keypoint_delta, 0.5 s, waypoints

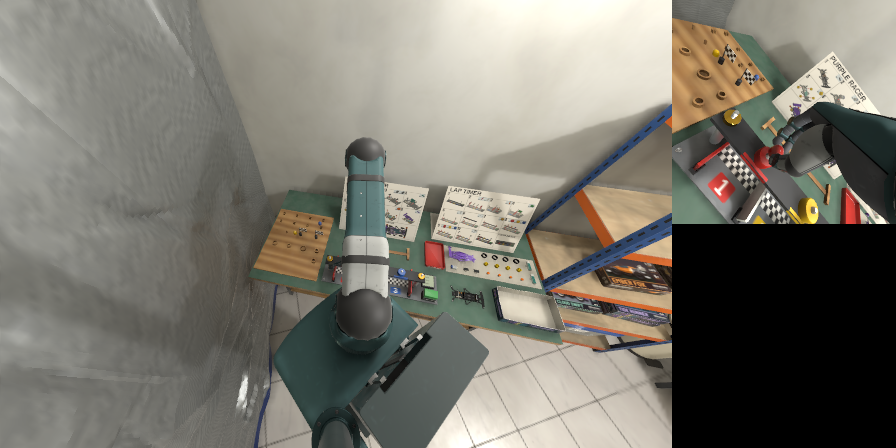R 58 893 469, 3 100 1, 1 -1 100, 11, tips 15 33 124, 24 60 125, 6 59 125. Base. Camera 1053, 0 81 59, 100 0 0

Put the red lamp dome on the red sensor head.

R500512499501500512500500490t501512496i499494498m500496498 B500500500
